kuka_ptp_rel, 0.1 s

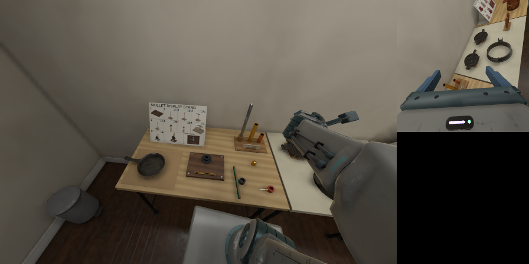R joints 22 -21 10 140 -77 23 -58, 426 -161 452, 66 -57 -49, -75 -51 -41, 110. Torso joints 582. Base. Camera -2 168 792, 69 15 -71, 22 -98 0

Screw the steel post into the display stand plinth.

PTP_REL {A1 -0.12, A2 -0.70, A3 -0.32, A4 0.35, A5 0.43, A6 -0.15, A7 -0.54}
SET_base({forward 15.1, left 0.0, turn_left 0.00})
